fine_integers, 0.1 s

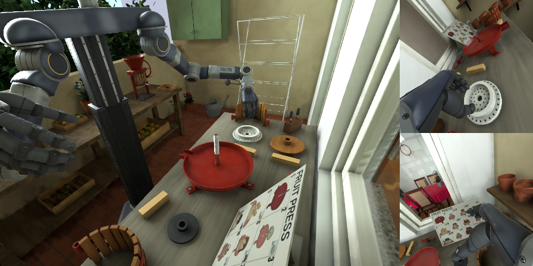R 503 -290 424, 28 73 -62, 94 -35 1, 96, tips 15 -12 123, 21 106 124, 4 106 125, -13 107 122, -28 104 102. L 405 465 102, 14 -16 -98, -62 76 -21, 37, tips 15 -21 125, 21 -73 126, 4 -72 125, -12 -71 122, -28 -73 109. Base. Camera 841 -332 563, -60 60 -53, 74 66 -8
50300,-29005,42414,-20157,-14115,-9788,9600,1493,-1203,12306,2112,10564,12424,394,10632,12533,-1256,10667,12163,-2815,10435,10223,40532,46497,10151,-10184,28756,-2954,3663,1525,-2056,12475,2086,-7254,12561,422,-7183,12527,-1228,-7131,12156,-2769,-7347,10911,0,0,0

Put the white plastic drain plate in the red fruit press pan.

50310,-28986,42414,-20155,-14114,-9800,9600,1492,-1200,12307,2113,10562,12425,393,10631,12533,-1256,10666,12164,-2815,10434,10224,39914,47980,8966,-9623,29142,-2794,2675,1525,-2856,12275,2086,-6854,12461,422,-6983,12427,-1229,-6902,12157,-2766,-7178,10909,3,-3,0
